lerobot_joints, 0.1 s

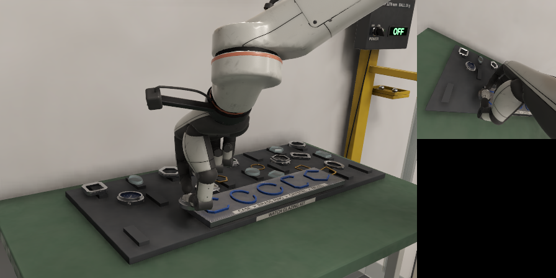R joints -69 37 90 -63 57 85, 407 585 51, 1 1 -100, 100 1 1, 16, tips 24 40 155, 25 92 157, 9 63 93, -14 59 83, -31 58 75. Torso joints 523. Base. Camera -234 758 370, 91 -28 -30, -28 -96 5
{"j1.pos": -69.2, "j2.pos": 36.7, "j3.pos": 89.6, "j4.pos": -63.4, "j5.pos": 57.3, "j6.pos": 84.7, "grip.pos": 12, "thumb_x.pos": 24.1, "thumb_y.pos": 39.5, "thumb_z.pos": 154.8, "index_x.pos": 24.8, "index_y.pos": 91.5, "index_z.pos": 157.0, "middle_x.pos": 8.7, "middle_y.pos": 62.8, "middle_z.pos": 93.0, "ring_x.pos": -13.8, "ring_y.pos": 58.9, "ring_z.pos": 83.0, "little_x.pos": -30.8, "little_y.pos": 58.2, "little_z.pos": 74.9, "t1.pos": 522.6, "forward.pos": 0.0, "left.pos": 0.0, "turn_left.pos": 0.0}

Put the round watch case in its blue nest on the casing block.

{"j1.pos": -65.0, "j2.pos": 30.7, "j3.pos": 99.1, "j4.pos": -64.7, "j5.pos": 51.8, "j6.pos": 86.9, "grip.pos": 1, "thumb_x.pos": 26.1, "thumb_y.pos": 51.5, "thumb_z.pos": 150.8, "index_x.pos": 26.8, "index_y.pos": 80.5, "index_z.pos": 152.0, "middle_x.pos": 8.7, "middle_y.pos": 62.9, "middle_z.pos": 90.5, "ring_x.pos": -14.8, "ring_y.pos": 60.0, "ring_z.pos": 80.2, "little_x.pos": -30.4, "little_y.pos": 58.6, "little_z.pos": 72.9, "t1.pos": 522.5, "forward.pos": 0.0, "left.pos": 0.0, "turn_left.pos": 0.0}
